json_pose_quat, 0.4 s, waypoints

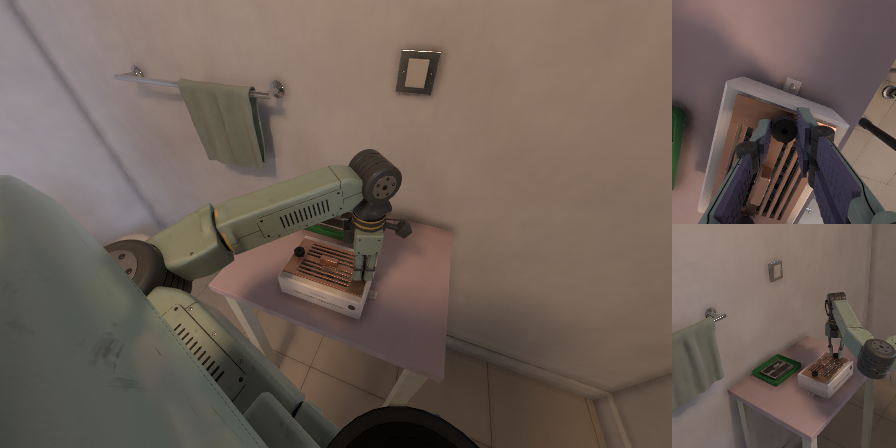R 530 214 100, 0 0 -100, -80 -60 -1, 25. Base. Camera 222 51 557, 58 45 -68, 62 -79 0
{"arm": {"position": [0.530, 0.214, 0.100], "rotation": [0.002, -0.893, 0.449, -0.001], "gripper": 0.025}, "base": [0.000, 0.000, 0.000]}

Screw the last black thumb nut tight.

{"arm": {"position": [0.530, 0.215, 0.100], "rotation": [0.002, -0.580, 0.815, 0.002], "gripper": 0.022}}
